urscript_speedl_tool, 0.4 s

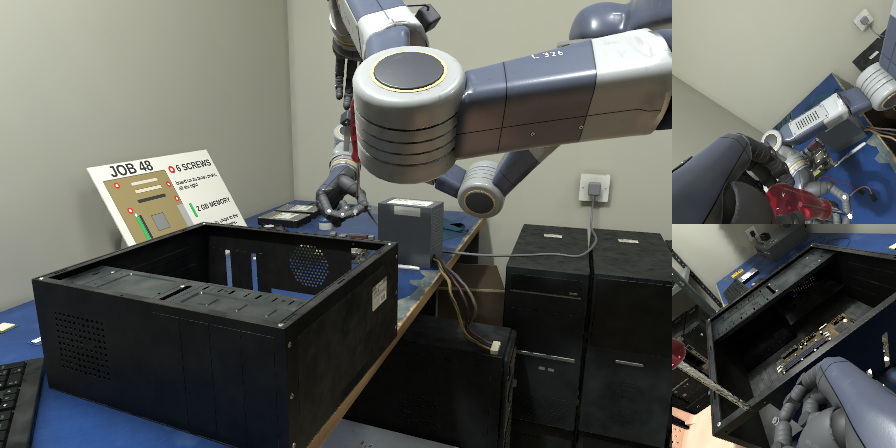R 32 220 951, 51 49 -71, -86 26 -43, 0, tips 17 38 106, 19 51 108, 7 44 68, -10 42 60, -22 40 55. L 41 23 884, -12 94 32, -26 28 -93, 23, tips 17 -29 124, 22 -66 124, 3 -67 125, -13 -62 121, -28 -65 109. Base. Camera 411, 0 24 97, 100 2 0

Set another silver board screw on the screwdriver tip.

speedl(in_tool([0.012, -0.001, 0.008, 0.02, 0.00, -0.11]), a=5) # right
rq_move(254) # right
set_thumb([0.000, 0.000, 0.000]) # right
set_index([0.000, 0.000, 0.000]) # right
set_middle([0.000, 0.000, 0.000]) # right
set_ring([0.000, 0.000, 0.000]) # right
set_little([0.000, 0.000, 0.000]) # right
speedl(in_tool([0.000, -0.002, 0.020, 0.00, 0.00, 0.00]), a=5) # left
rq_move(235) # left
set_thumb([0.000, 0.000, 0.000]) # left
set_index([0.000, 0.000, 0.000]) # left
set_middle([0.000, 0.000, 0.000]) # left
set_ring([0.000, 0.000, 0.000]) # left
set_little([0.000, 0.000, 0.000]) # left
set_base([0.000, 0.000, 0.000])
